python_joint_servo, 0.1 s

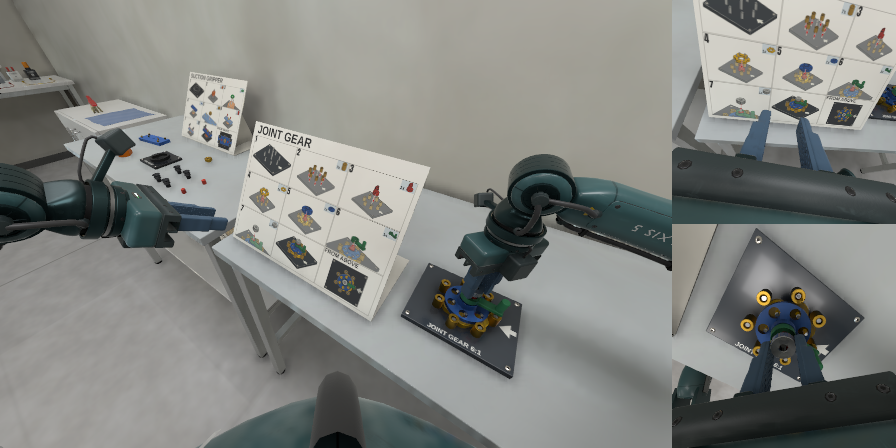R joints 77 62 -73 123 -92 98 46, 374 -249 933, -1 0 -100, 23 -97 0, 26. L joints 23 69 -8 135 -100 61 8, 429 208 1045, 61 -55 -57, -67 -74 0, 32. Torso joints 357. Base. Camera 114 0 1295, 77 0 -64, 1 -100 0
right.servo_j([1.342, 1.087, -1.276, 2.141, -1.600, 1.713, 0.804])
right.gripper.move(0.026)
left.servo_j([0.405, 1.198, -0.133, 2.351, -1.744, 1.062, 0.144])
left.gripper.move(0.032)
torso.move(0.357)
base.move(0.000, 0.000, 0.000)

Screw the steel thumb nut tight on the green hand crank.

right.servo_j([1.329, 1.082, -1.262, 2.137, -1.611, 1.711, 1.216])
right.gripper.move(0.000)
left.servo_j([0.409, 1.196, -0.137, 2.349, -1.745, 1.064, 0.143])
